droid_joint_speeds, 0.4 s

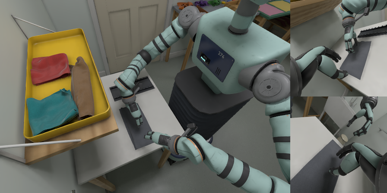R joints 51 21 -37 90 95 -94 -8, 464 13 55, -2 0 -100, -1 100 0, 44, tips 13 11 104, 18 67 105, 3 68 105. L joints 36 70 -40 125 78 -46 40, 435 154 112, -4 -35 -94, -81 56 -17, 40, tips 13 -13 104, 18 -65 105, 3 -66 105. Torso joints 226. Base. Camera 583 335 709, -26 -53 -80, -91 41 3

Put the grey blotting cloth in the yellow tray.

[-0.03, -0.03, 0.00, -0.07, -0.05, 0.05, -0.08, 0.39, 0.000, -0.008, 0.000, 0.000, 0.009, 0.000, 0.000, 0.008, 0.000, 0.00, 0.00, 0.00, 0.00, 0.00, 0.00, 0.00, 0.50, 0.000, 0.000, 0.000, 0.000, 0.000, 0.000, 0.000, 0.000, 0.000, 0.000, 0.000, 0.000, 0.000]
